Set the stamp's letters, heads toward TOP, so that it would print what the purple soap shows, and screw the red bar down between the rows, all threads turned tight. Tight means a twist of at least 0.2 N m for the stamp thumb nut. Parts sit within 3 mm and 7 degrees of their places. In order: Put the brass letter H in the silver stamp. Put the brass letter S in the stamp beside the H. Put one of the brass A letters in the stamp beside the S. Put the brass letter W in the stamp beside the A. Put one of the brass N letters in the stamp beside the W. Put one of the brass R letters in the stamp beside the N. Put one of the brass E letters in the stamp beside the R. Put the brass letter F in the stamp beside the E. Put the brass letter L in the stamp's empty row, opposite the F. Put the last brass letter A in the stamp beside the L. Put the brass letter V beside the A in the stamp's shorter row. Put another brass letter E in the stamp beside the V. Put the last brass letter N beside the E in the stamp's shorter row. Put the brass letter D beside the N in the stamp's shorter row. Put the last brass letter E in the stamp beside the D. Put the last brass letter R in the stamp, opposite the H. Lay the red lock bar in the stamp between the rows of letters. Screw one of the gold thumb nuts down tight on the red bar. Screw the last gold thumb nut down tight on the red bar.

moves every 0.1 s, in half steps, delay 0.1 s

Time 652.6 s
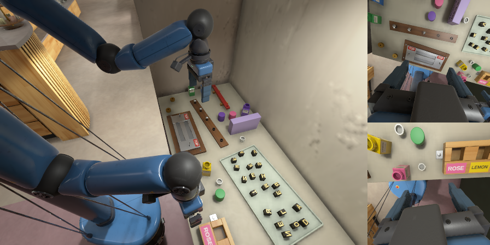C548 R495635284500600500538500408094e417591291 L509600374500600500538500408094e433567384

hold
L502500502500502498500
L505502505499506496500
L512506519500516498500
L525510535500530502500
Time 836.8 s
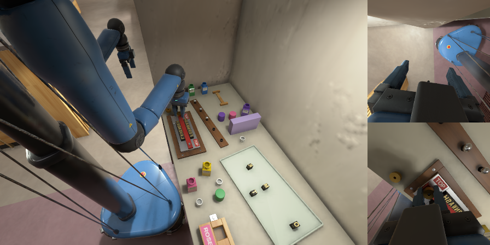C548 R487649393500600500593500462025e454591319 L419625457501600501501501400094e383590389

R500500498500608500500
R498500498500606500500
R498500500500606500500
R498500500500606500500
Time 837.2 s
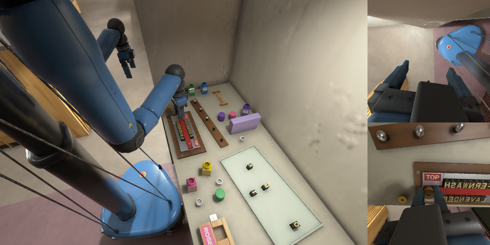C548 R487649393500600500536500407025e454591319 L419625457501600501501501400094e383590389

R498500500500604500500
R498500500500594500500
R500500500500584502500
R500500500500576502500
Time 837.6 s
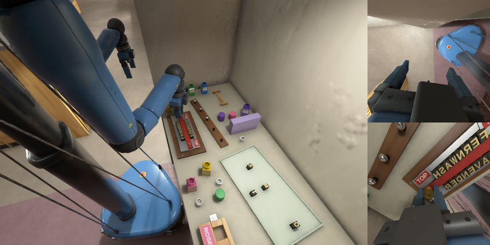C548 R486649393500600500464500407024e454591319 L419625457501600501501501400094e383590389

R500500500500570500500
R500500498500562500500
R500500498500554500500
R500500498500540500500
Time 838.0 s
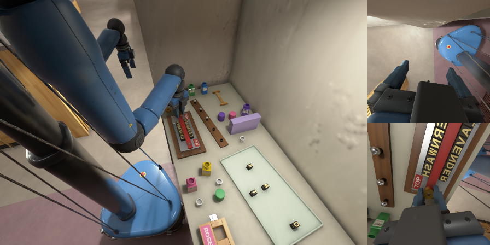C548 R486649393500600500424500435024e454591319 L419625457501600501501501400094e383590389

R500500500500528500500
hold
R500500498500508500500
hold
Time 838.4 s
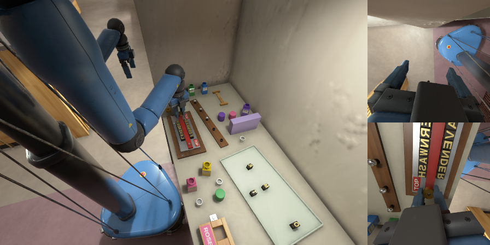C548 R486649393500600500415500447025e454591319 L419625457501600501501501400094e383590389

hold
R500500498500504500510
R500500498500502500509
hold
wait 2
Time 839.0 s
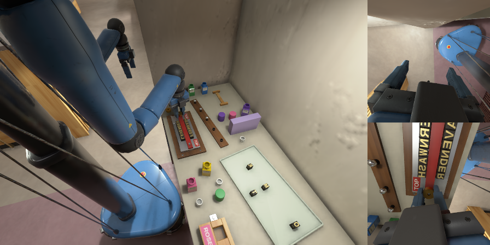C548 R486649393500600500415500447029e454591319 L419625457501600501501501400094e383590389

R500498502500502500500
R500494502
R500488500
R500480500500498500500
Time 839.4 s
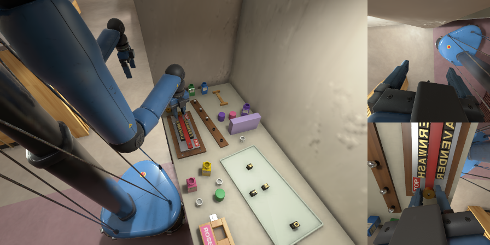C548 R486648393500600500414500448034e454591319 L419625457501600501501501400094e383590389

R498472500500496500500
R491476509500482500500
R480488521500458500500
R466496535500434500500
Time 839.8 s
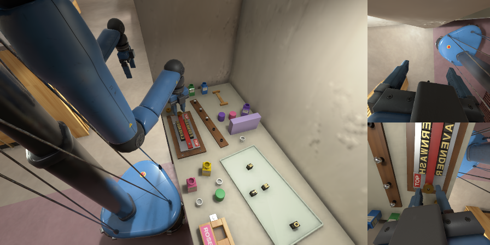C548 R486643393500600500418500443034e454591320 L419625457501600501501501400094e383590389

R452500548500414500500
R448502555500406500500
R454504550500410500500
R464514535500430500500
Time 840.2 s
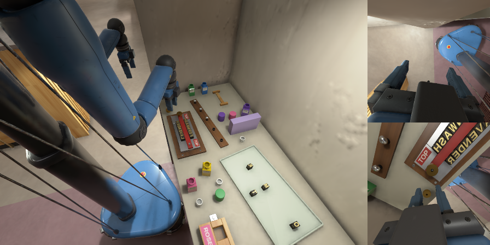C548 R476643403500600500465500406034e455590326 L419625457501600501501501400094e383590389

R480530519500458500500
R493534507500482502500
R498526502
R500516500
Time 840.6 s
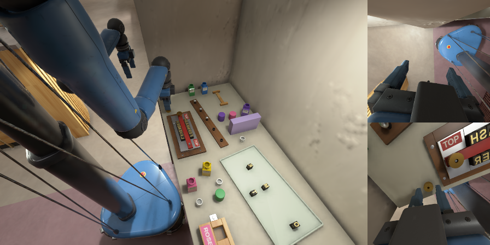C548 R471649408500600500500500400034e455590330 L419625457501600501501501400094e383590389

hold
hold
hold
R500492500
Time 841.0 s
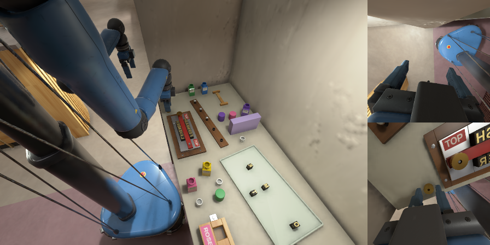C548 R471651408500600500500500400034e455590330 L419625457501600501501501400094e383590389

R500482500500498500500
R502468498500494500500
R507460493500488500500
R520470483500464500500
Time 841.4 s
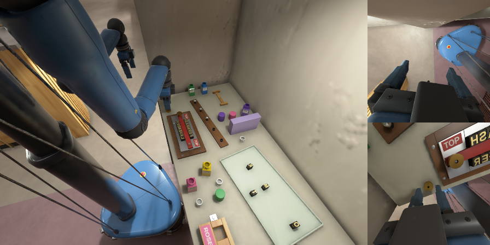C548 R472646408500600500503500400034e455590330 L419625457501600501501501400094e383590389

R533484472500436500500
R546494462500416498500
R553500459500410498500
R542502466500426500500
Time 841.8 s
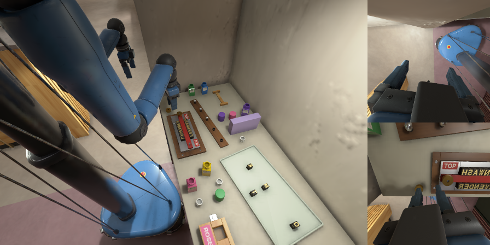C548 R480643401500600500552500415034e455590326 L419625457501600501501501400094e383590389

R527508476500448500500
R513524488500472498500
R504536498500490498500
R500532500
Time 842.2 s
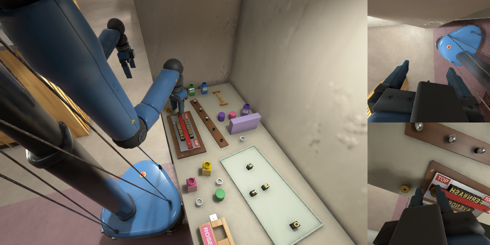C548 R485645397500600500577500436034e455591323 L419625457501600501501501400094e383590389

R500538500
hold
R500538500
hold
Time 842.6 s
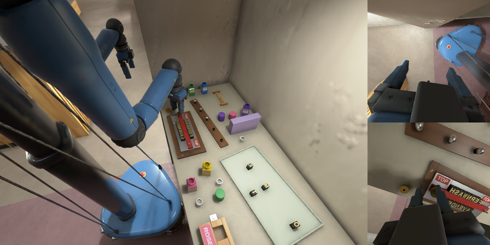C548 R485645397503600499577497436034e455590324 L419625456501600501501501400094e383590389

R500538500503500506500
hold
hold
R500530500
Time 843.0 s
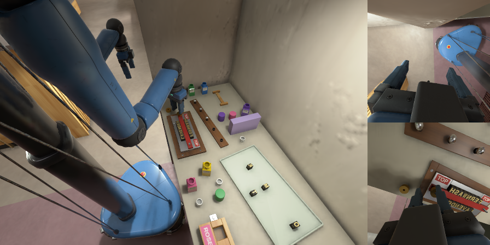C548 R485645397502600498577497436034e456591324 L419625456501600501501501400094e383590389

R498524500505498505500
R493520505505488505500
R484516514505474505500
R466514531507448505500
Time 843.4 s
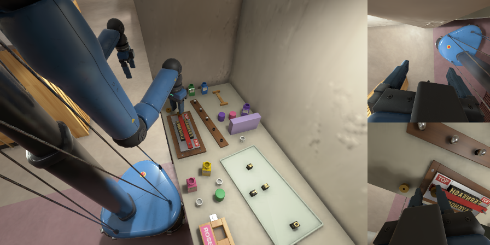C548 R484645397502600499581498441035e455591324 L419625457501600501501501400094e383590389

R449514543505424505500
R442518550505416507500
R444522551507422507500
R464528535505446505500
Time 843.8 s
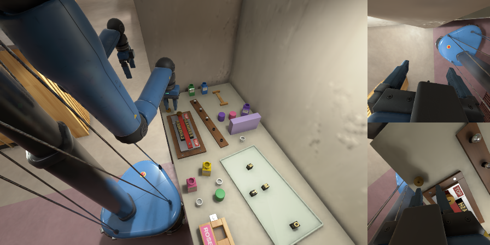C548 R475648405499600500600501491034e455590327 L419624456501600501501501400094e383590389

R482534516502472502500
R494530503
R500520498
R500510498502500502500
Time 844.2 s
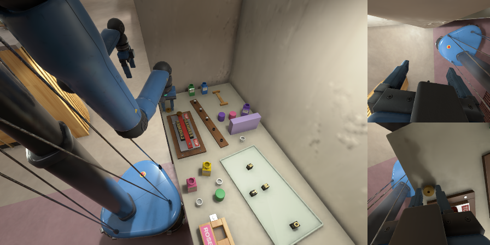C548 R471654409498600501599502511034e455590330 L419625457501600501501501400094e383590389

hold
hold
hold
hold
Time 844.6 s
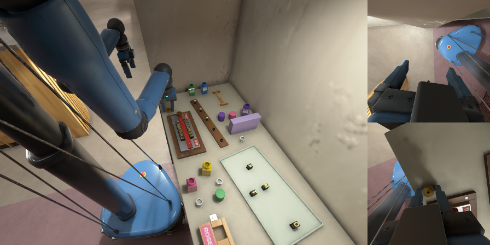C548 R471655409498600502599502511034e455590330 L419625457501600501501501400094e383590389

hold
R500500498498500498500
R498502498497502494500
R498504500498502496500
